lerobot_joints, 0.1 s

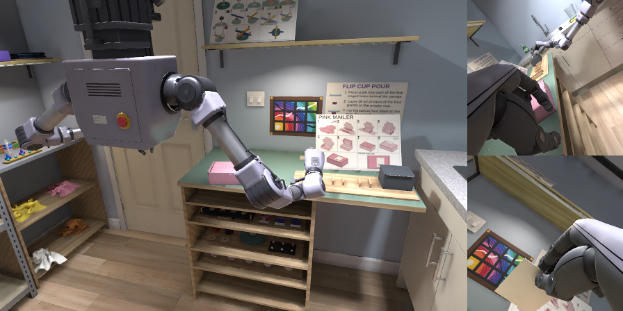R joints -12 39 77 16 46 25, 496 -502 983, 94 17 -30, 29 6 95, 0, tips 15 42 123, 21 53 125, 5 52 125, -12 43 56, -28 40 51. L joints -21 58 123 -76 56 112, 290 196 1014, 7 -34 -94, -20 92 -34, 17, tips 15 -24 124, 22 -68 125, 5 -44 74, -11 -40 66, -27 -38 60. Torso joints 741. Base. Camera -711 -645 1448, 86 36 -36, 37 -93 -4
{"right_j1.pos": -12.2, "right_j2.pos": 38.7, "right_j3.pos": 77.3, "right_j4.pos": 15.8, "right_j5.pos": 45.6, "right_j6.pos": 24.7, "right_grip.pos": 0, "right_thumb_x.pos": 15.1, "right_thumb_y.pos": 42.1, "right_thumb_z.pos": 123.3, "right_index_x.pos": 20.9, "right_index_y.pos": 52.7, "right_index_z.pos": 125.3, "right_middle_x.pos": 5.0, "right_middle_y.pos": 52.2, "right_middle_z.pos": 124.9, "right_ring_x.pos": -11.8, "right_ring_y.pos": 43.1, "right_ring_z.pos": 55.7, "right_little_x.pos": -27.7, "right_little_y.pos": 40.0, "right_little_z.pos": 50.7, "left_j1.pos": -21.4, "left_j2.pos": 58.4, "left_j3.pos": 122.6, "left_j4.pos": -76.1, "left_j5.pos": 56.1, "left_j6.pos": 111.8, "left_grip.pos": 17, "left_thumb_x.pos": 14.7, "left_thumb_y.pos": -24.4, "left_thumb_z.pos": 124.4, "left_index_x.pos": 22.4, "left_index_y.pos": -68.5, "left_index_z.pos": 125.4, "left_middle_x.pos": 5.0, "left_middle_y.pos": -43.6, "left_middle_z.pos": 74.3, "left_ring_x.pos": -11.3, "left_ring_y.pos": -40.1, "left_ring_z.pos": 66.3, "left_little_x.pos": -27.1, "left_little_y.pos": -37.9, "left_little_z.pos": 59.7, "t1.pos": 740.9, "forward.pos": 0.0, "left.pos": 0.0, "turn_left.pos": 0.0}

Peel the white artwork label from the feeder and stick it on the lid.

{"right_j1.pos": -12.2, "right_j2.pos": 38.8, "right_j3.pos": 77.2, "right_j4.pos": 15.9, "right_j5.pos": 45.7, "right_j6.pos": 24.8, "right_grip.pos": 0, "right_thumb_x.pos": 17.2, "right_thumb_y.pos": 56.5, "right_thumb_z.pos": 117.6, "right_index_x.pos": 20.0, "right_index_y.pos": 43.9, "right_index_z.pos": 121.8, "right_middle_x.pos": 5.0, "right_middle_y.pos": 45.3, "right_middle_z.pos": 120.8, "right_ring_x.pos": -11.7, "right_ring_y.pos": 43.2, "right_ring_z.pos": 55.6, "right_little_x.pos": -27.5, "right_little_y.pos": 40.0, "right_little_z.pos": 50.7, "left_j1.pos": -21.2, "left_j2.pos": 57.8, "left_j3.pos": 122.7, "left_j4.pos": -76.5, "left_j5.pos": 56.5, "left_j6.pos": 112.1, "left_grip.pos": 18, "left_thumb_x.pos": 14.9, "left_thumb_y.pos": -24.7, "left_thumb_z.pos": 124.7, "left_index_x.pos": 22.6, "left_index_y.pos": -68.5, "left_index_z.pos": 125.4, "left_middle_x.pos": 5.0, "left_middle_y.pos": -43.6, "left_middle_z.pos": 74.4, "left_ring_x.pos": -11.3, "left_ring_y.pos": -40.8, "left_ring_z.pos": 66.3, "left_little_x.pos": -27.1, "left_little_y.pos": -37.9, "left_little_z.pos": 59.8, "t1.pos": 740.9, "forward.pos": -15.7, "left.pos": 62.9, "turn_left.pos": 1.0}
